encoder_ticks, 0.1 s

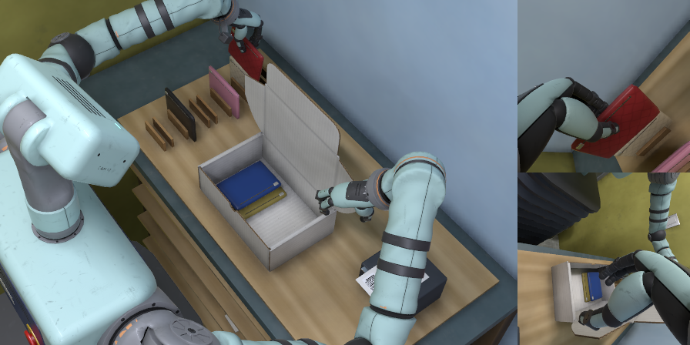R joints 53 31 -15 95 144 -137 -22, 447 -110 251, 20 19 -96, -62 78 3, 51, tips 13 8 105, 18 72 106, 3 71 105. L joints 45 55 -23 78 77 -83 37, 596 393 165, -3 4 -100, -100 4 3, 7, tips 13 -30 105, 17 -50 106, 3 -50 106. Torso joints 332. Base. Camera -113 -625 1334, 36 49 -79, 81 -58 1
2648,2396,1872,3127,3685,490,1795,51,13,8,105,18,72,106,3,71,105,2555,2677,1786,2935,2919,1109,2469,7,13,-30,105,17,-50,106,3,-50,106,332,0,0,2048

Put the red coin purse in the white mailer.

2649,2396,1872,3127,3684,490,1795,52,13,7,105,18,72,106,3,72,105,2470,2755,1803,3100,2977,1059,2526,0,15,-45,100,17,-41,103,4,-44,103,332,0,0,2048
